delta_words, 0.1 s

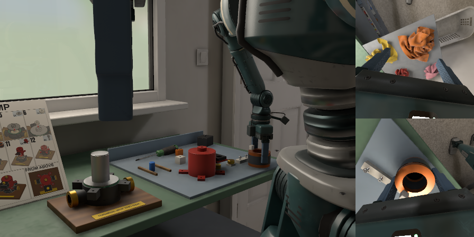R 291 348 1215, 0 100 0, 16 0 -99, 79. L -47 27 279, 0 100 0, 12 0 -99, 110. Base. Camera 393, 0 17 99, 100 0 0

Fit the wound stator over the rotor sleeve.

R left 14 up 28 near 17 cw 5 close 8 L near 1 tipaway 0 B500500500
